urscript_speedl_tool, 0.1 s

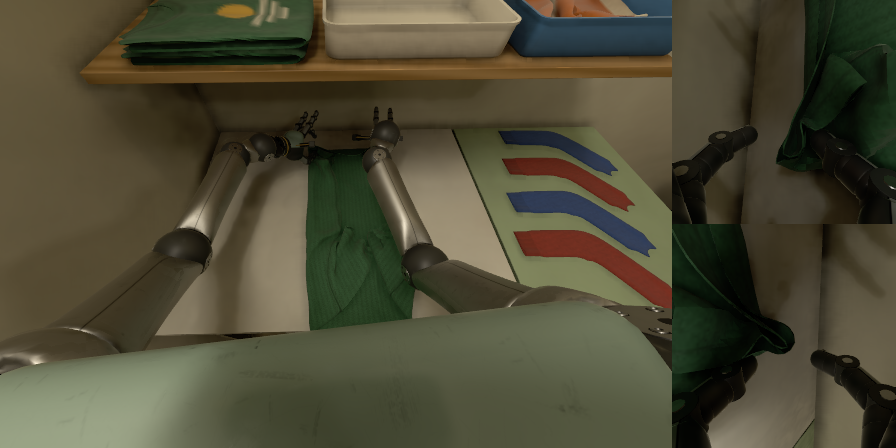R 164 562 681, 15 67 73, -1 -73 68, 41, tips 0 -30 145, 23 103 129, 0 29 146, -23 98 133. L -80 567 669, 54 52 66, 1 78 -62, 41, tips 0 30 145, 23 -100 131, 0 -29 146, -23 -99 132. Base. Head -6 59. Camera 1362, 0 86 52, 100 0 0

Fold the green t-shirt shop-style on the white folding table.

speedl(in_tool([0.004, 0.030, 0.040, 0.00, 0.00, 0.00]), a=5) # right
rq_move(174) # right
set_thumb([0.000, 0.000, 0.000]) # right
set_index([0.000, 0.000, 0.000]) # right
set_middle([0.000, 0.000, 0.000]) # right
set_ring([0.000, 0.000, 0.000]) # right
speedl(in_tool([-0.024, -0.030, 0.033, 0.00, 0.00, 0.00]), a=5) # left
rq_move(173) # left
set_thumb([0.000, 0.000, 0.000]) # left
set_index([0.000, 0.000, 0.000]) # left
set_middle([0.000, 0.000, 0.000]) # left
set_ring([0.000, 0.000, 0.000]) # left
set_base([0.000, 0.000, 0.00])
set_head([0.00, 0.00])
